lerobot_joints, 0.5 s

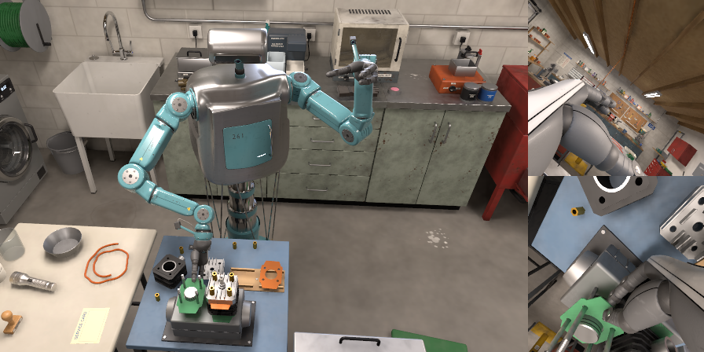R joints 42 49 -73 103 5 -72 -87, 515 -333 904, 90 -41 -14, -13 7 -99, 0, tips 14 40 124, 21 52 125, 4 52 124. L joints 75 22 -4 108 56 -69 85, 512 152 1552, 27 -96 5, -92 -28 -27, 96, tips 15 12 123, 21 -106 124, 4 -106 125. Torso joints 393. Base. Camera 1383 -418 2015, -73 28 -62, 36 93 0
{"right_j1.pos": 42.0, "right_j2.pos": 48.6, "right_j3.pos": -73.0, "right_j4.pos": 103.1, "right_j5.pos": 5.5, "right_j6.pos": -71.6, "right_j7.pos": -86.7, "right_grip.pos": 0, "right_thumb_x.pos": 14.4, "right_thumb_y.pos": 40.2, "right_thumb_z.pos": 123.6, "right_index_x.pos": 20.8, "right_index_y.pos": 52.0, "right_index_z.pos": 124.8, "right_middle_x.pos": 3.9, "right_middle_y.pos": 52.3, "right_middle_z.pos": 124.5, "left_j1.pos": 74.7, "left_j2.pos": 22.0, "left_j3.pos": -4.5, "left_j4.pos": 107.6, "left_j5.pos": 55.7, "left_j6.pos": -68.6, "left_j7.pos": 85.4, "left_grip.pos": 100, "left_thumb_x.pos": 15.1, "left_thumb_y.pos": 11.9, "left_thumb_z.pos": 123.1, "left_index_x.pos": 21.2, "left_index_y.pos": -105.6, "left_index_z.pos": 124.3, "left_middle_x.pos": 4.1, "left_middle_y.pos": -106.1, "left_middle_z.pos": 125.3, "t1.pos": 392.6, "forward.pos": 0.0, "left.pos": 0.0, "turn_left.pos": 0.0}

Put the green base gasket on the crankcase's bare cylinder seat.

{"right_j1.pos": 47.1, "right_j2.pos": 48.3, "right_j3.pos": -70.5, "right_j4.pos": 98.7, "right_j5.pos": 28.1, "right_j6.pos": -71.6, "right_j7.pos": -98.2, "right_grip.pos": 0, "right_thumb_x.pos": 14.4, "right_thumb_y.pos": 46.9, "right_thumb_z.pos": 121.7, "right_index_x.pos": 21.1, "right_index_y.pos": 49.1, "right_index_z.pos": 124.2, "right_middle_x.pos": 3.9, "right_middle_y.pos": 50.3, "right_middle_z.pos": 123.5, "left_j1.pos": 74.7, "left_j2.pos": 22.0, "left_j3.pos": -4.5, "left_j4.pos": 107.6, "left_j5.pos": 55.7, "left_j6.pos": -68.6, "left_j7.pos": 85.4, "left_grip.pos": 100, "left_thumb_x.pos": 15.1, "left_thumb_y.pos": 11.9, "left_thumb_z.pos": 123.1, "left_index_x.pos": 21.2, "left_index_y.pos": -105.6, "left_index_z.pos": 124.3, "left_middle_x.pos": 4.1, "left_middle_y.pos": -106.1, "left_middle_z.pos": 125.3, "t1.pos": 392.6, "forward.pos": -0.1, "left.pos": 0.1, "turn_left.pos": 0.0}
